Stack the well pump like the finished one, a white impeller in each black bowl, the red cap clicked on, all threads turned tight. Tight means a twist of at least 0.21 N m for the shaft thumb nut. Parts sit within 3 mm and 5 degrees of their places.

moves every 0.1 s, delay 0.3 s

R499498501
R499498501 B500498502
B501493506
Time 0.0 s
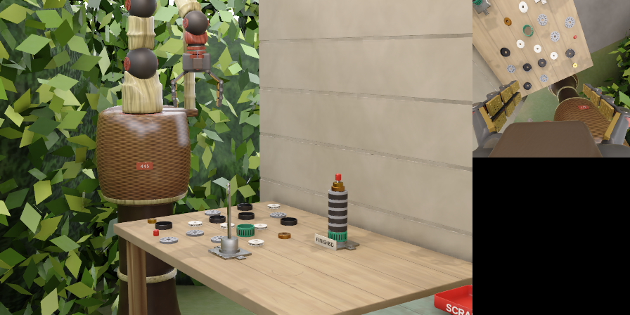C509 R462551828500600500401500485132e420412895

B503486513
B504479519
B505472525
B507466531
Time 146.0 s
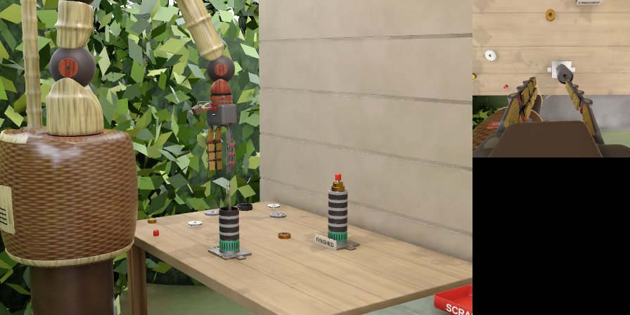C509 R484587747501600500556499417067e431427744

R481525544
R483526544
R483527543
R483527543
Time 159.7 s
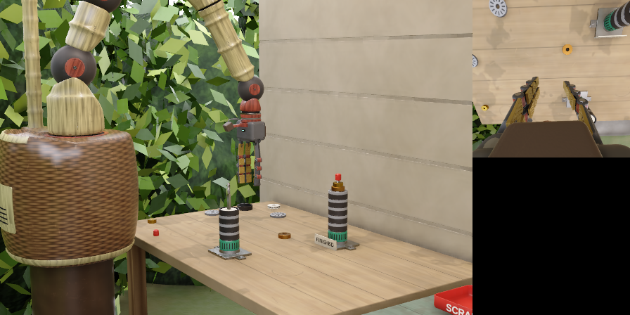C509 R507603780500600499553499415056e452446764

R516516548
R517516548
R517516548
R517516548
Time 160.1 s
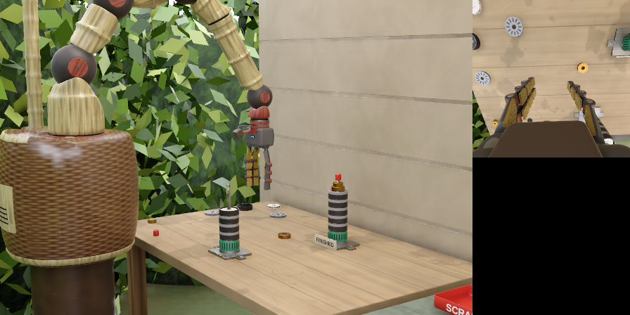C509 R515611801500600499553500415074e457457777

R517516548
R517519547
R516522544
R513525536
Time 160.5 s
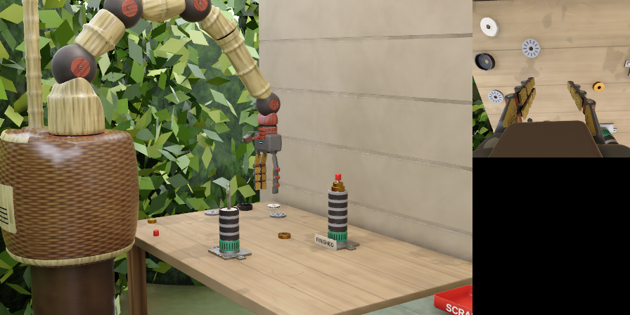C509 R523618822500600499553500415074e461470789

R510526527
R505521514
R502514504
R500506499
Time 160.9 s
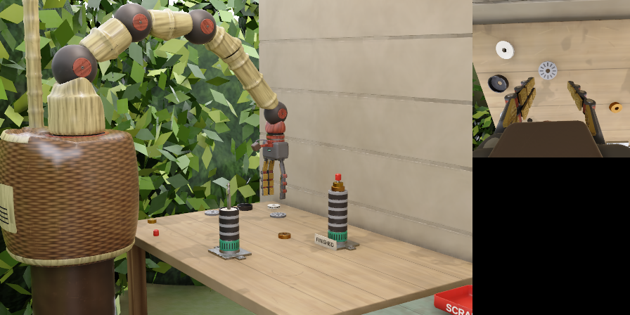C509 R530628842500600499553499415074e465487799

hold
hold
hold
hold
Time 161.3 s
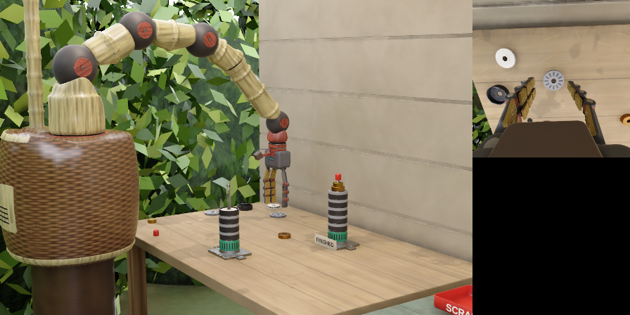C509 R531635846500600500553500415074e466495801

R500499498
R501498497
hold
R500498498
hold
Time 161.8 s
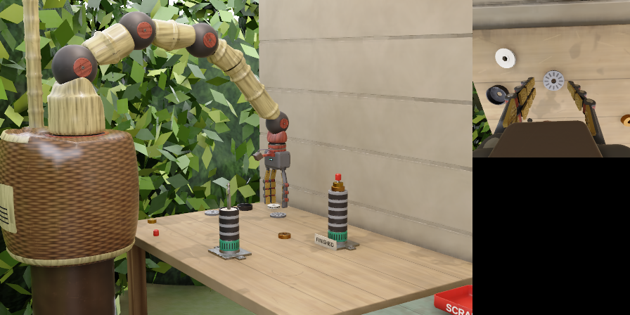C509 R531636846500600500553500415074e466495801

hold
hold
hold
hold
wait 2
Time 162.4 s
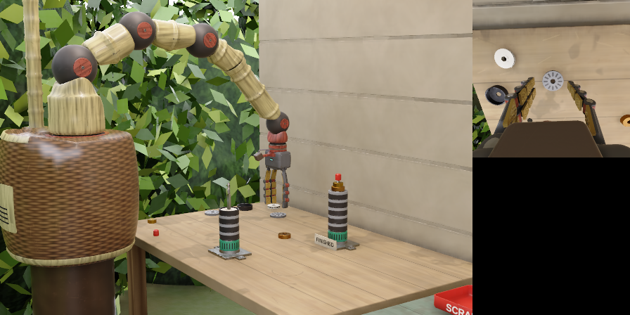C509 R532636845500600500553500415074e466495801

hold
R499497498
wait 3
R500504497
R500510496500501500500
R499515495500502500500
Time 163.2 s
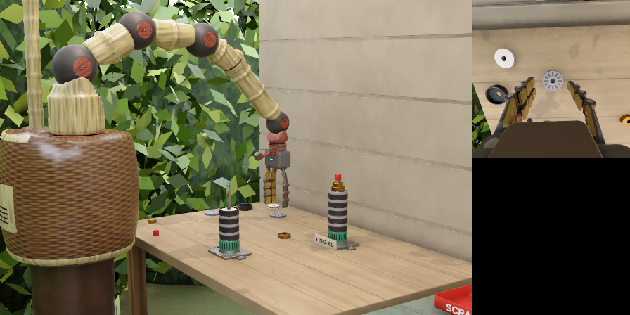C509 R531635845500600500553500415074e466495801

R500515497500503500500
R500512497
R499507498
R500501499
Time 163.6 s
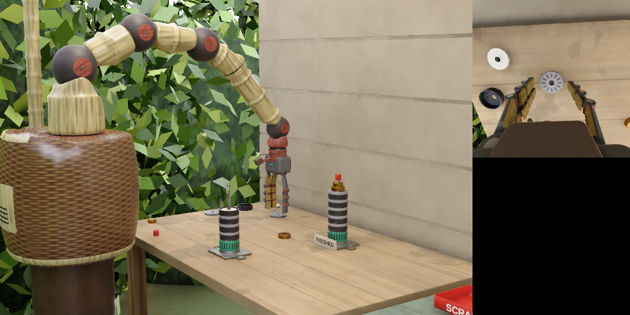C509 R532641844500600500552500414074e467498801

hold
hold
R499498498500500500478
hold
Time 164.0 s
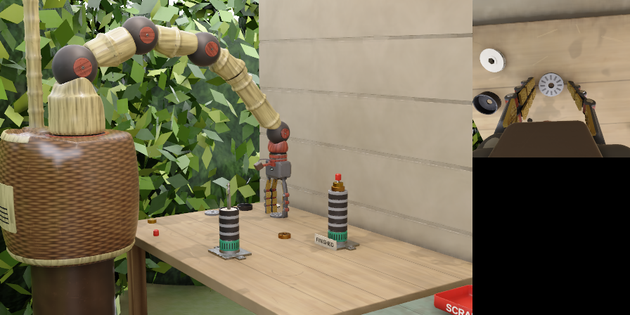C509 R532644844500600500551500414074e467502801

hold
hold
hold
hold
hold
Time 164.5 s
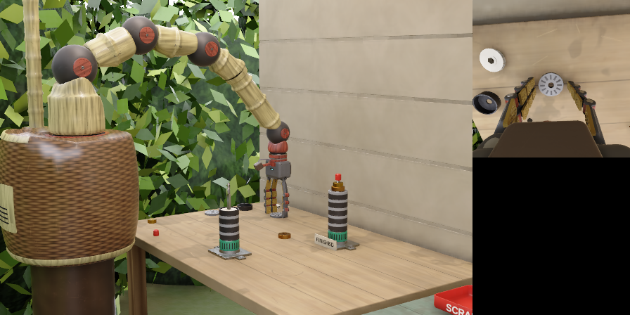C509 R532644844500600500551500414073e467502801

hold
hold
R500498499501500500496
hold
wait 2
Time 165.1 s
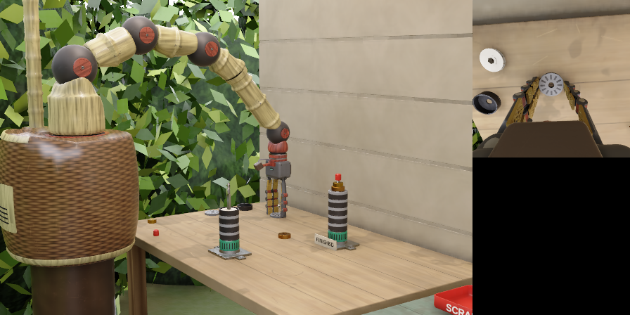C509 R532644844500600500551500414055e467502801

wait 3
R498490497
R497481493
R494470481
R489465469
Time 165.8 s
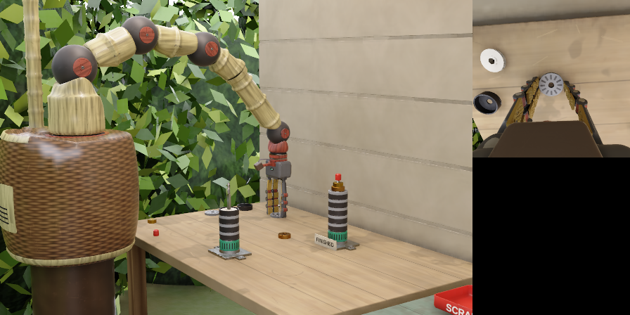C509 R532644844500600500551500414055e467502801

R485464459
R483468455
R483472453
R483474452
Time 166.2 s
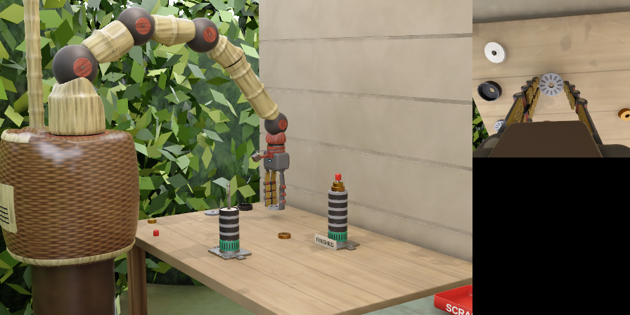C509 R529634837501600501551500414055e466488797

R482475452
R482474452
R483474452
R482474451
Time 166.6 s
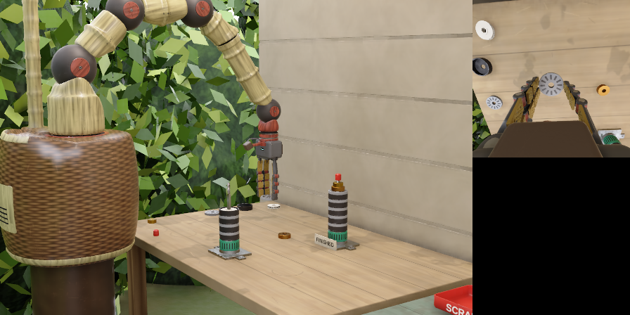C509 R522621818501600501551501414055e462470786

R482474452
R482474452
R483474452
R482475452
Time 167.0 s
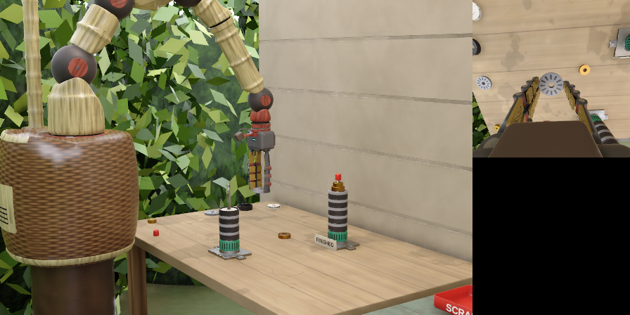C509 R514611797501600501551501414055e457456774

R482475452
R482476452
R482478451
R481480450
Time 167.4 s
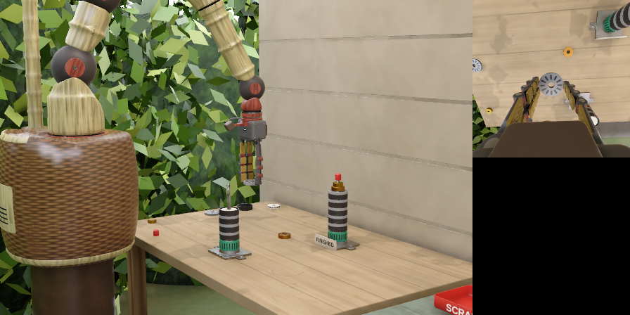C509 R507600777501600501551501414055e450444761

R481484449
R481487449
R482492453
R484494459
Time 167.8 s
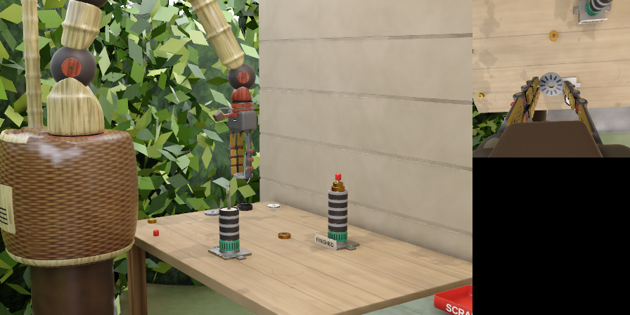C509 R499591756501600501551501414055e441435749

R488497471
R492498482
R496499492
R499498498
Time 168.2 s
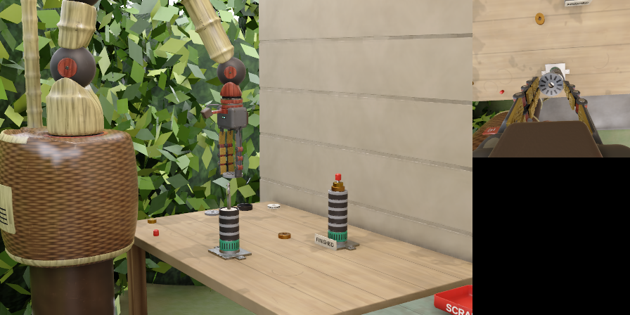C509 R491588736500600501551501414055e435430739

hold
hold
hold
hold
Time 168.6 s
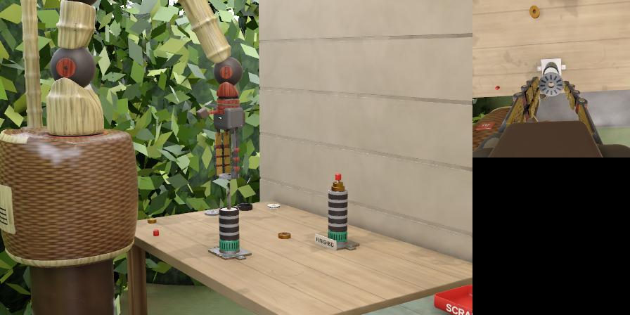C509 R490588731500600500551500414055e434430736

R498499501
hold
hold
R498498501
hold
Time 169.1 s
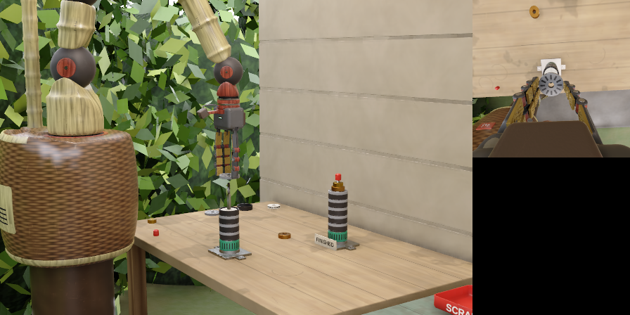C509 R490588731500600500551500414055e434430736

hold
R498503500
R497509500
R497514500
R498515500
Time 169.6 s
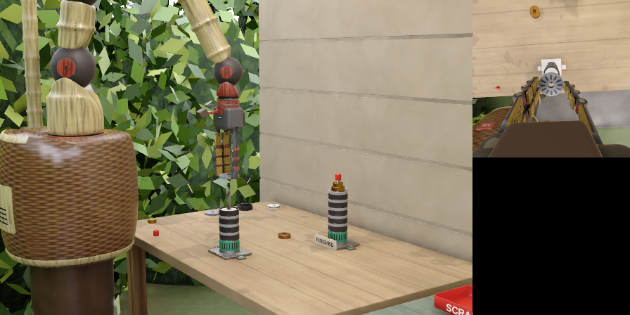C509 R489588732500600500551500414055e434430737

R498517500
R498518500
R498517500
R499515500
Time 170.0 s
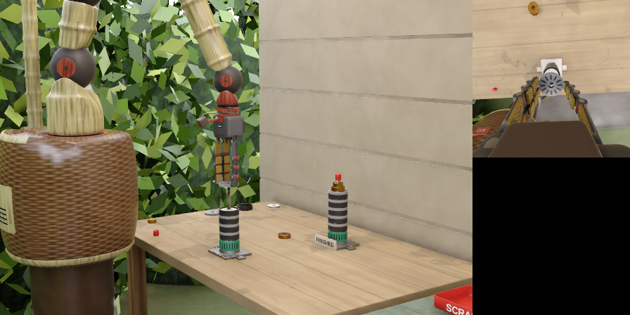C509 R489595731500600500551500414055e438433736

R498519501
R498522501
R498519500
R499511500500500499512
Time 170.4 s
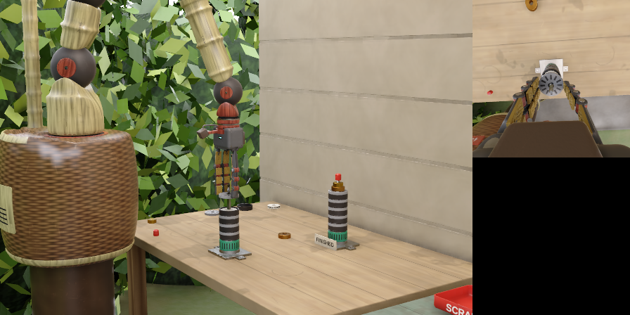C509 R489603731500600500551500414055e443439736

R498504500
hold
hold
hold
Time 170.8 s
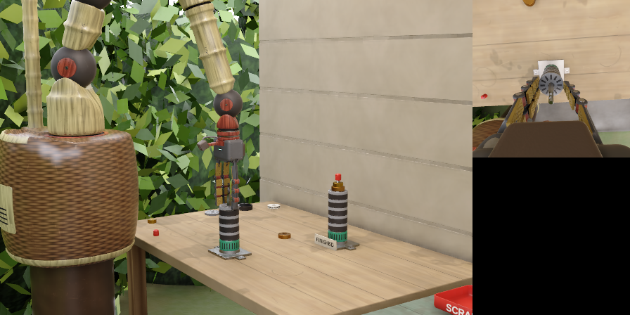C509 R489610731500600500551500414055e448445735

hold
hold
hold
R498490501
R498479501
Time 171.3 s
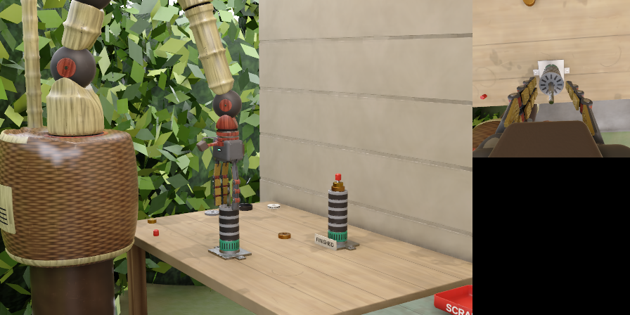C509 R489611731500600500551500414067e449445735

R499463501
R499453503
R500456512
R500469523
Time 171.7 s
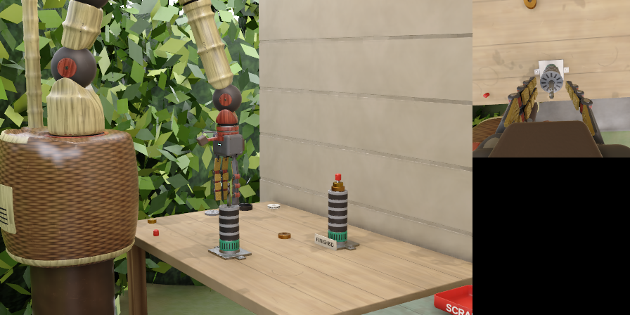C509 R489605732500600500551500414067e446442735

R503487537
R504502548
R504510554
R503512555
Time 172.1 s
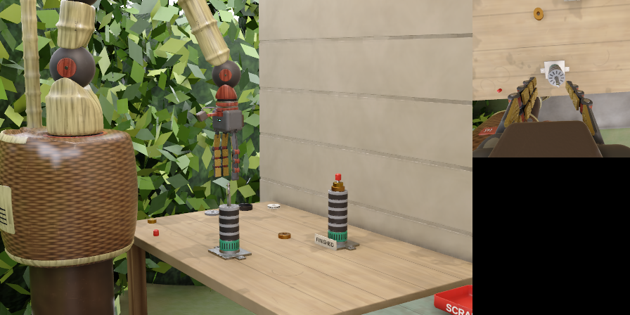C509 R489589738501600500551499414067e435431739

R502513555
R502514554
R502514554
R503513555
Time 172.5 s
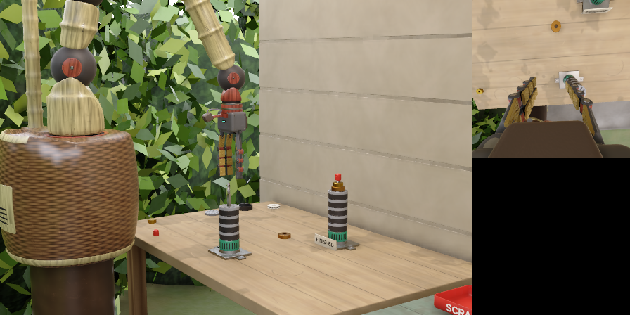C509 R492594761500600499551499414067e439434751

R504513555
R504514554501500500507
R503514554
R504513555
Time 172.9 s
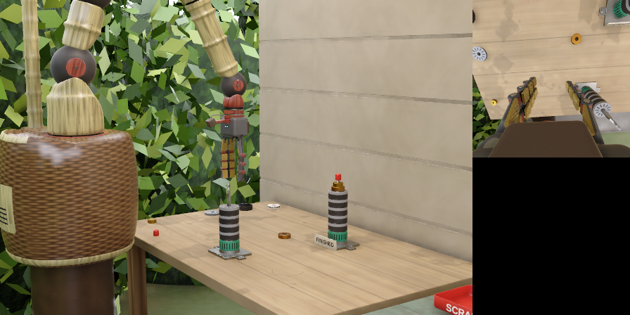C509 R494600785500600499551499414067e443440765

R504513554
R504514554
R504514554
R504513554
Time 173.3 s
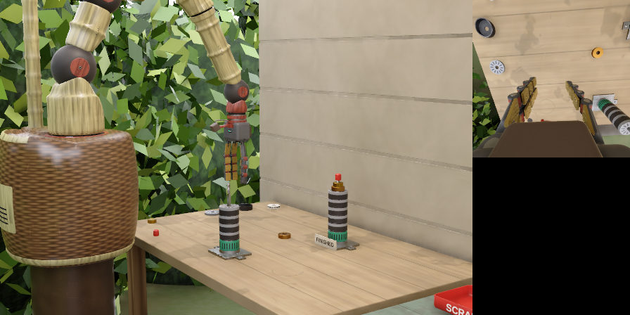C509 R496607809500600499550499414069e446448779

R504513553
R504513553
R504514553
R505514553
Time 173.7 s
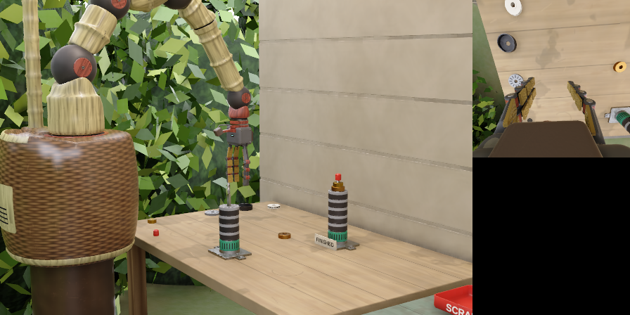C509 R498613832500600499550499414074e448458793

R505516552
R504518550
R503522543
R503525534
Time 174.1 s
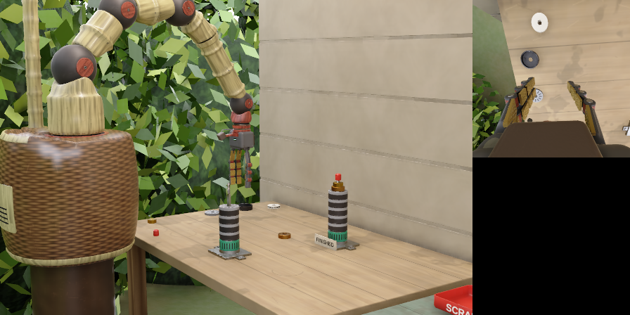C509 R500620856500600499550499414074e448470806

R502522519
R501515506
R500506499
hold
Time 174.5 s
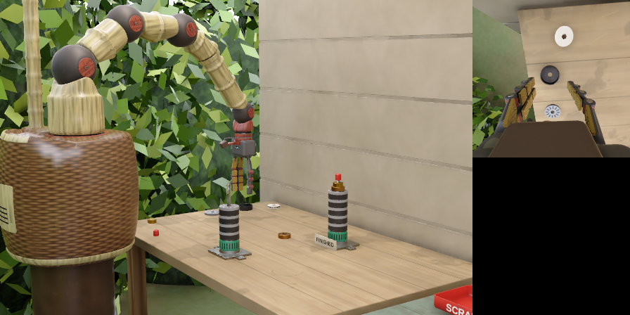C509 R502630874500600499550499414074e449486817

hold
hold
hold
hold
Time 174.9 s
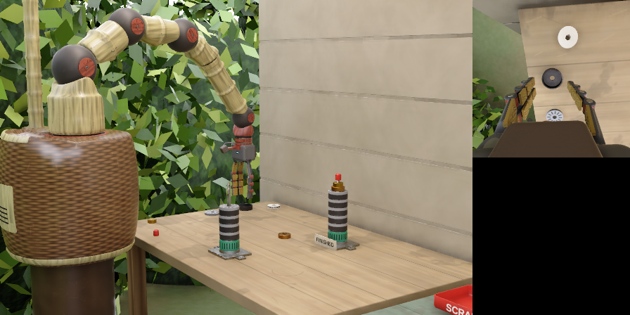C509 R502633874500600500550500414074e449491818

hold
R500498497
R501498497
hold
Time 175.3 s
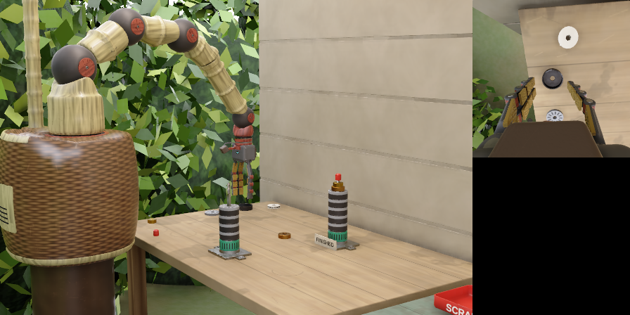C509 R502633874500600500551500414074e449491818

hold
hold
hold
hold
hold
